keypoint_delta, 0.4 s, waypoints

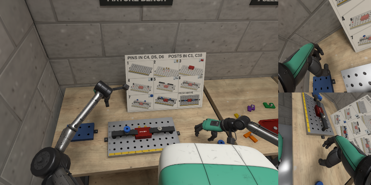R 377 813 482, -2 100 1, -86 -2 51, 49, tips 15 15 124, 24 78 126, 6 79 126, -10 40 66, -21 39 59. L -151 711 629, -3 100 2, 29 2 -96, 22, tips 16 -21 107, 17 -73 108, 7 -44 74, -10 -40 66, -22 -39 60. Base. Camera 888, 3 71 70, 100 -4 0

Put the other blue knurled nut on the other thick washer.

R618525494510500516495502478t500500500i500500500l500500500 L500500500498500505501501496t500500500i500500500m500500499r500500500l500500500 B500500500
